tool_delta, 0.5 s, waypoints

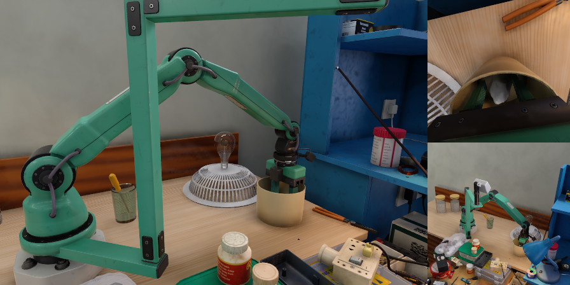R 208 356 736, 1 100 1, 53 0 -85, 54. Camera 396, 0 23 97, 100 0 0

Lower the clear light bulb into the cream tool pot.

R491486384497520498506
